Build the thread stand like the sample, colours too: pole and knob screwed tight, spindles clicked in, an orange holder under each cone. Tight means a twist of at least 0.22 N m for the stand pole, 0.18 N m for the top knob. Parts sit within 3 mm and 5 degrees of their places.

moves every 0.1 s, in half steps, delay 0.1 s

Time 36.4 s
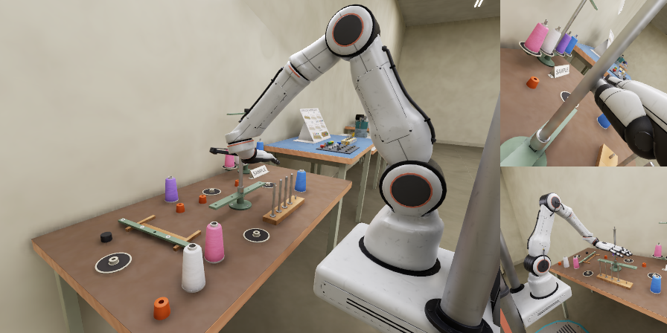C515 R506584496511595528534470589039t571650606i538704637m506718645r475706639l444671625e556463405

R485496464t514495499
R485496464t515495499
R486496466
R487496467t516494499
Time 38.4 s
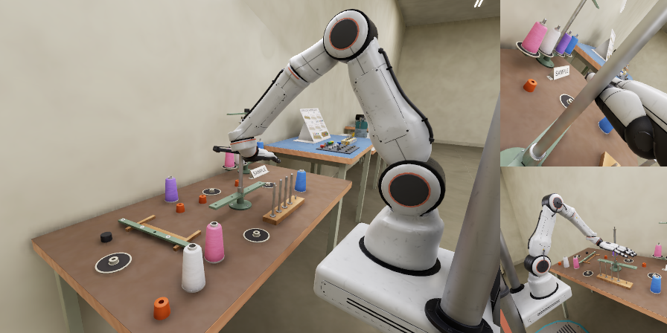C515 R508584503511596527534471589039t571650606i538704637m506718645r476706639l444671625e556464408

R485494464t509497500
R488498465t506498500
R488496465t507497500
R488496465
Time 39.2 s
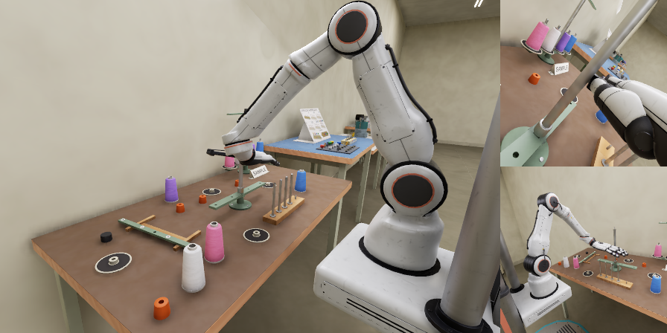C515 R505584488512595528534469589040t572650606i538704637m506718645r475706639l444671625e556462401

R506496474t515495499
R530496484t516495499
R532498493t513495499
R517498496t510496499
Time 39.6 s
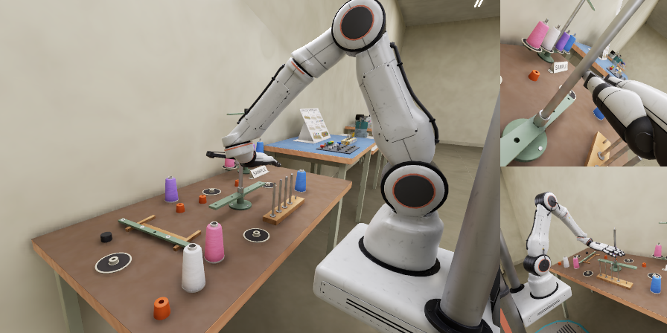C515 R507583484513595528533469589043t582647605i538704637m506718645r475706639l444671625e558461399

Rt498501500
Rt499500501
Rt497501501
R502500499t494502501
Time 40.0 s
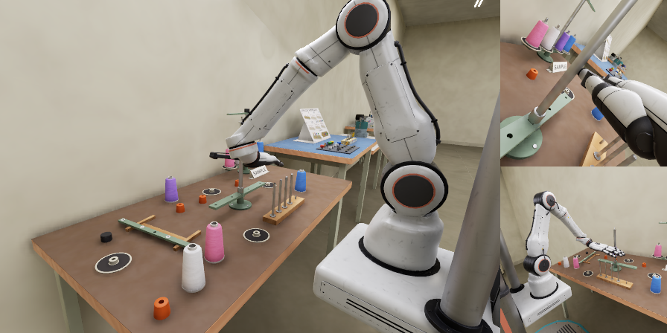C515 R509583484515595529531468589044t586645605i538704637m506718645r475706639l444671625e559460399

Rt493503500
R504500499t495502500
hold
hold
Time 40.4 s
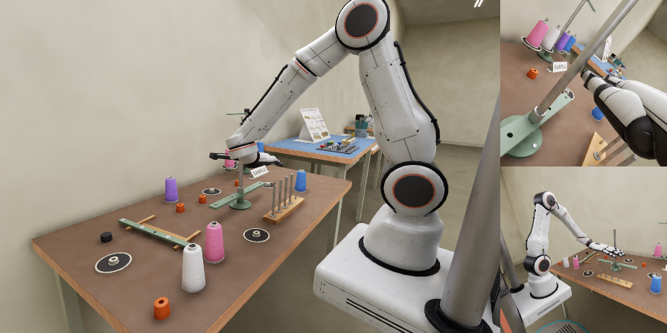C515 R510584484515595529531468589042t579648606i538704637m506718645r475706639l444671625e559460399

R507498524
R514498549
R520500557
R515498557
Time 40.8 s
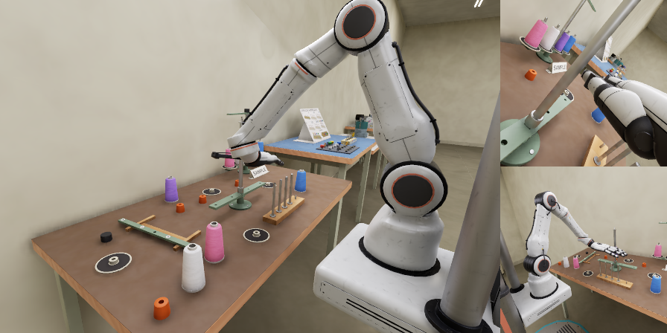C515 R511584490515595528531468590042t579648606i538704637m506718645r475706639l444671625e559461402

R509496574
R501498582
R480498560
R463498523
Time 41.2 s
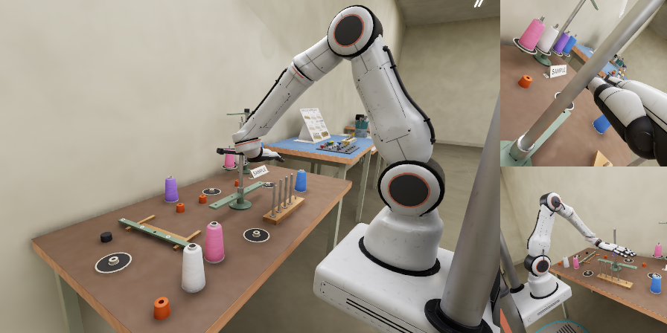C515 R512584504515595528531469590042t579648606i538704637m506718645r475706639l444671625e558463408

R470496492
R483496475
R484496467t504498500
R485494464t505498500
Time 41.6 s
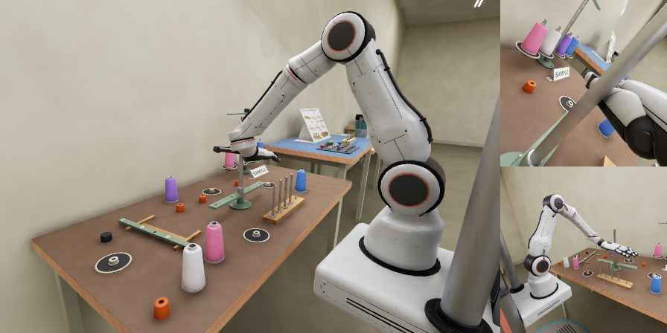C515 R508584505512595527533470590040t575649606i538704637m506718645r476706639l444671625e556464408

R484494463t508497500
R482494464t510497499
R486494466t509497499
R486496466t511496499
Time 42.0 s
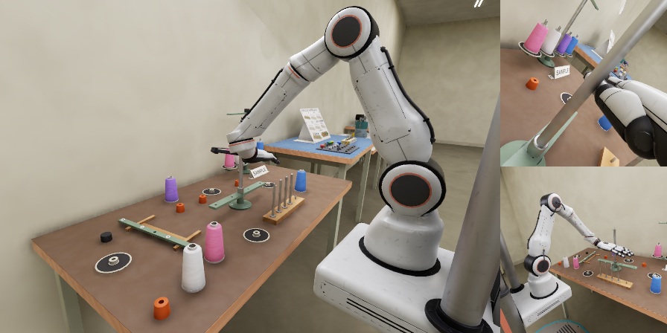C515 R507584498511595528534470589040t574649606i538704637m506718645r476706639l444671625e556463405

R486496466t512496499
R486496466
R485496464t514495499
R485496464t514495499
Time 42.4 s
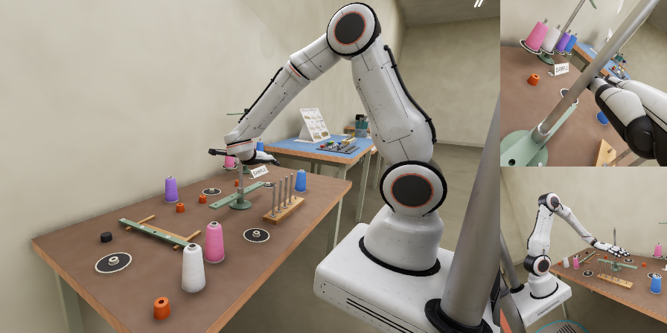C515 R506584491512595527535470589040t574649606i538704637m506718645r476706639l444671625e556462403

R486496466t515494499
R490496468t515494499
R513496477t514494499
R537496484
